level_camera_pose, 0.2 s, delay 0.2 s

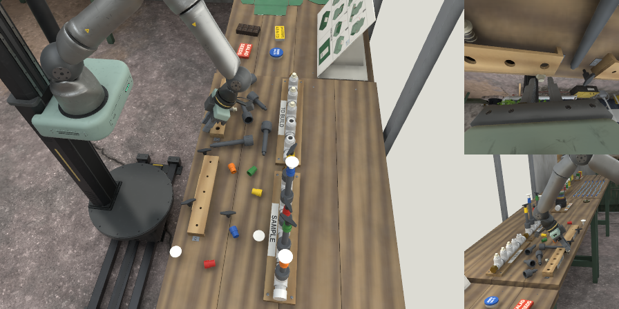R -136 921 784, -53 85 -5, 10 0 -99, 24. Camera 959, -4 81 58, 100 5 0
R466730446447585495510500401024

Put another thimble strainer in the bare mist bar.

R466730446447585495510500401000
